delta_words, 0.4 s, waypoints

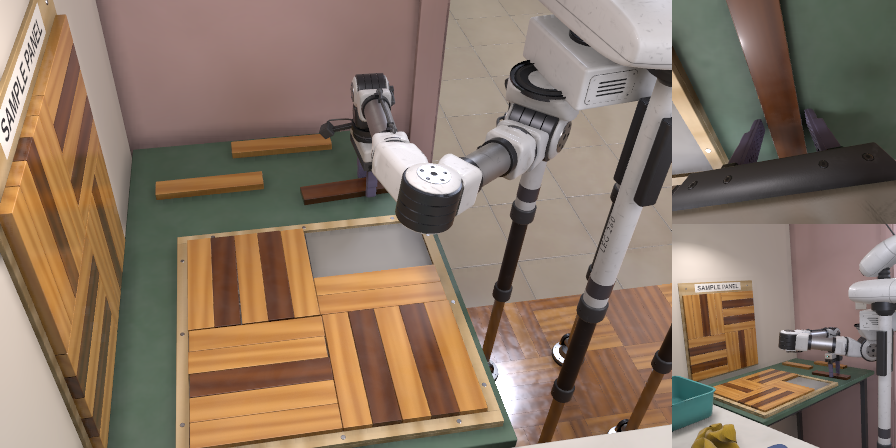R 67 954 1208, 0 100 1, -24 -1 97, 57. Base. Camera 977, 0 67 75, 100 0 0

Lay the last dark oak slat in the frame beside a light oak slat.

R up 1 cw 1 close 22
